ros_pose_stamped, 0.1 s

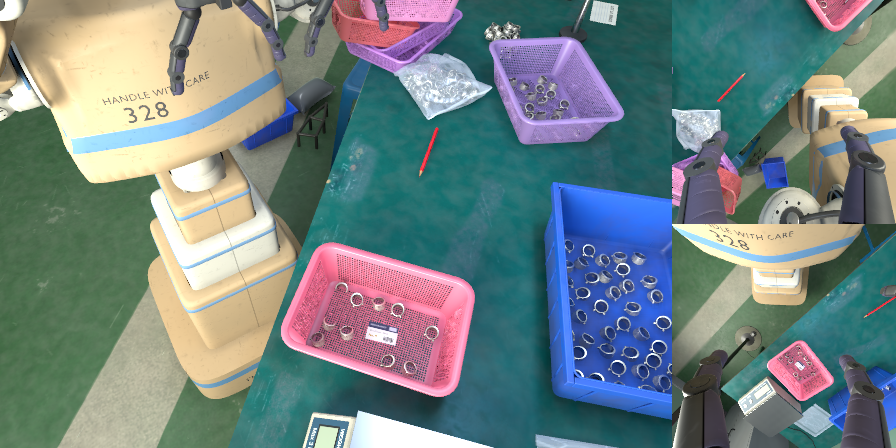R 279 50 442, 0 0 -100, 0 100 0, 126, tips 0 -74 146, 0 74 147. L 192 289 366, 0 0 -100, 0 -100 0, 126, tips 0 75 146, 0 -74 147. Camera 830 -100 837, -52 29 -81, 50 87 0
right_pose: {position: {x: 0.2786, y: 0.0505, z: 0.4419}, orientation: {x: 0.000, y: -1.000, z: 0.001, w: 0.001}}
right_gripper: {position: 0.1261}
right_thumb: {thumb_x: 0.0000, thumb_y: -0.0744, thumb_z: 0.1461}
right_index: {index_x: 0.0000, index_y: 0.0736, index_z: 0.1467}
left_pose: {position: {x: 0.1916, y: 0.2885, z: 0.3657}, orientation: {x: 1.000, y: 0.000, z: -0.001, w: 0.001}}
left_gripper: {position: 0.1261}
left_thumb: {thumb_x: 0.0000, thumb_y: 0.0746, thumb_z: 0.1460}
left_index: {index_x: 0.0000, index_y: -0.0741, index_z: 0.1465}

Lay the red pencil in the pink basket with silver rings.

right_pose: {position: {x: 0.2791, y: 0.0502, z: 0.4619}, orientation: {x: 0.000, y: -1.000, z: 0.001, w: 0.001}}
left_pose: {position: {x: 0.1924, y: 0.2889, z: 0.3854}, orientation: {x: 1.000, y: 0.000, z: -0.001, w: 0.001}}
